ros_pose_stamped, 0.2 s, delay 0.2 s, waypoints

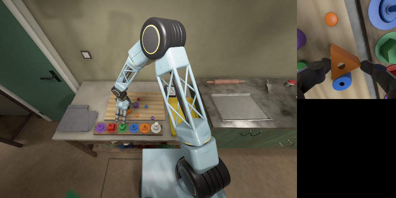R 528 393 109, -1 0 -100, -94 34 1, 50, tips 0 -38 176, 30 107 171, 0 35 178, -30 105 172. Base. Camera 16 203 924, 62 0 -78, 0 -100 0
pose: {position: {x: 0.5285, y: 0.3935, z: 0.1086}, orientation: {x: 0.574, y: -0.818, z: -0.004, w: 0.002}}
gripper: {position: 0.0502}
thumb: {thumb_x: 0.0000, thumb_y: -0.0383, thumb_z: 0.1756}
index: {index_x: 0.0303, index_y: 0.1067, index_z: 0.1711}
middle: {middle_x: 0.0000, middle_y: 0.0351, middle_z: 0.1776}
ring: {ring_x: -0.0303, ring_y: 0.1051, ring_z: 0.1718}
base: {forward: 0.0000, left: 0.0000, turn_left: 0.000}

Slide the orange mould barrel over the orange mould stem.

pose: {position: {x: 0.4833, y: 0.3423, z: 0.1619}, orientation: {x: 0.463, y: -0.886, z: -0.002, w: -0.003}}
gripper: {position: 0.0359}
thumb: {thumb_x: 0.0000, thumb_y: -0.0258, thumb_z: 0.1728}
index: {index_x: 0.0303, index_y: 0.1085, index_z: 0.1702}
middle: {middle_x: 0.0000, middle_y: 0.0171, middle_z: 0.1735}
ring: {ring_x: -0.0303, ring_y: 0.0971, ring_z: 0.1753}
base: {forward: 0.0003, left: 0.0000, turn_left: -0.001}
